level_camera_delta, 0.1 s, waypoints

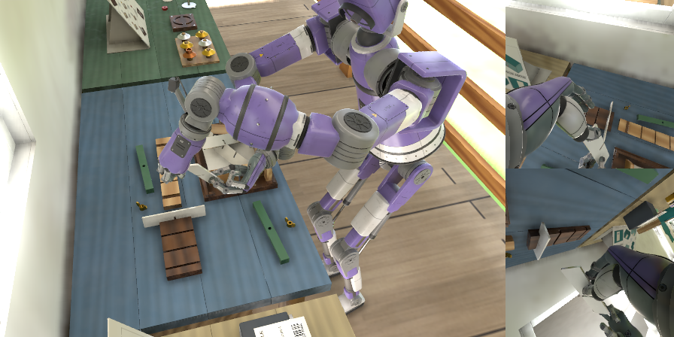R -103 791 801, -96 -25 -16, 2 49 -87, 0, tips 15 39 124, 24 53 126, 7 54 125, -11 40 60. L -175 672 732, -6 83 55, 57 -42 71, 40, tips 15 -19 124, 23 -74 125, 6 -74 125, -10 -40 66. Base. Camera 946, 0 69 73, 100 0 0

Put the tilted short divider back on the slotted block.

R500499500t502514495i498493497m499495497r500500500 L502500498500500500500t500500500i500500500m500500500r500500500 B500500500
